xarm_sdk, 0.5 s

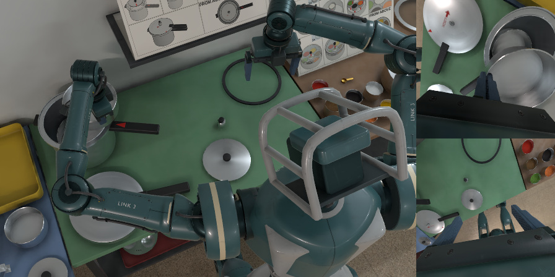R 416 6 365, 0 0 -100, 0 -100 0, 110. L 437 475 227, 2 2 -100, 91 41 3, 3. Base. Camera -318 295 1307, 51 -9 -86, -16 -99 0
right.set_servo_cartesian([416.4, 6.5, 365.2, -180.0, 0.0, 0.0])
right.set_gripper_position(850)
left.set_servo_cartesian([436.8, 475.5, 227.0, 178.3, -0.7, 114.2])
left.set_gripper_position(22)
base.move(0.0, 0.0, 0.0)

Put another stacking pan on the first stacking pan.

right.set_servo_cartesian([416.4, 6.3, 365.1, -180.0, 0.0, 0.0])
left.set_servo_cartesian([437.9, 528.6, 197.3, 180.2, -1.0, 118.7])
left.set_gripper_position(4)
